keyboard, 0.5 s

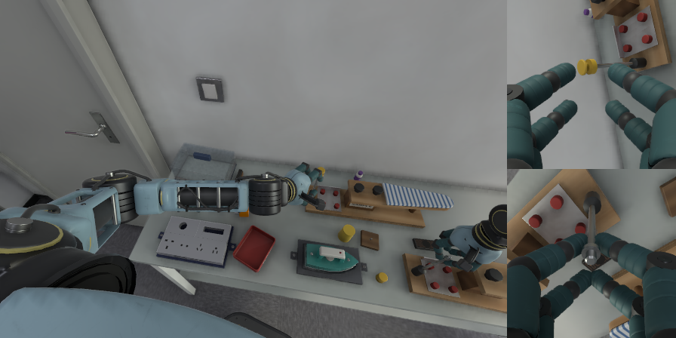R 516 607 187, 7 100 4, -66 1 76, 2, tips 18 -9 131, 19 9 130, -19 5 130, -19 -6 130. L 159 513 354, 62 57 54, -29 80 -52, 25, tips 19 21 131, 19 -21 131, -19 -21 131, -19 21 131. Base. Head 23 52. Camera 1568, 0 79 62, 100 0 0

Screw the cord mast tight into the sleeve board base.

R> s19 e61 x2
